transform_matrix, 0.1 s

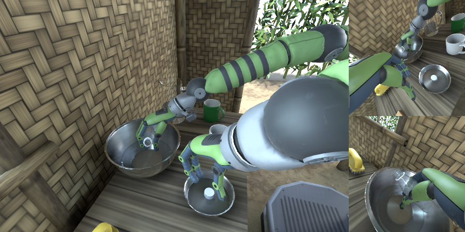R 848 243 100, 21 20 -96, 90 34 27, 16, tips 15 27 148, 23 61 143, 6 55 143. L 630 406 202, 0 0 -100, -89 46 0, 47, tips 14 -10 146, 23 -72 144, 6 -72 144. Camera 616 634 528, 28 -77 -56, -95 -31 -5
right matrix: -0.373 0.904 0.210 0.848 0.922 0.335 0.195 0.243 0.106 0.267 -0.958 0.100; gripper: 0.016; thumb: 0.015 0.027 0.148; index: 0.023 0.061 0.143; middle: 0.006 0.055 0.143
left matrix: -0.457 -0.889 0.000 0.630 -0.889 0.457 0.000 0.406 0.000 0.000 -1.000 0.202; gripper: 0.047; thumb: 0.014 -0.010 0.146; index: 0.023 -0.072 0.144; middle: 0.006 -0.072 0.144

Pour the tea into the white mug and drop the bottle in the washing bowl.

right matrix: -0.373 0.903 0.213 0.848 0.922 0.337 0.190 0.242 0.100 0.267 -0.958 0.064; gripper: 0.002; thumb: 0.016 0.042 0.147; index: 0.021 0.049 0.140; middle: 0.005 0.048 0.141
left matrix: -0.457 -0.889 0.000 0.630 -0.889 0.457 0.000 0.407 0.000 0.000 -1.000 0.201; thumb: 0.014 -0.009 0.146; middle: 0.006 -0.073 0.144
